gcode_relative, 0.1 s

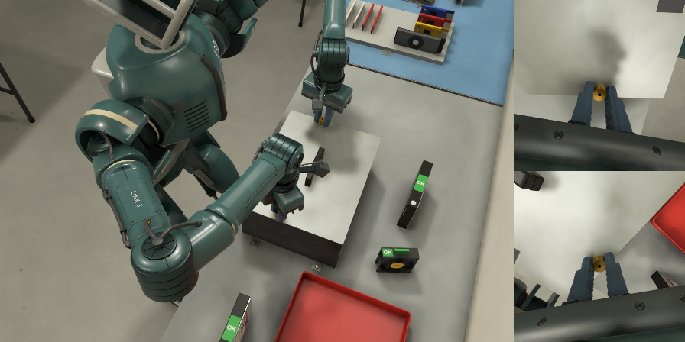R 351 -135 146, 0 0 -100, 77 -64 0, 17. L 354 161 146, 1 0 -100, -98 20 0, 17. Base. Camera 514 -627 1017, -23 54 -81, 92 39 -1

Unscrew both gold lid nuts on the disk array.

T1 G91 G1 X-0.4 Y-0.1 Z0.0 A0.0 B0.0 C0.0 S0.0
T2 G91 G1 X0.0 Y0.0 Z0.0 A0.0 B0.0 C-0.2 S0.0
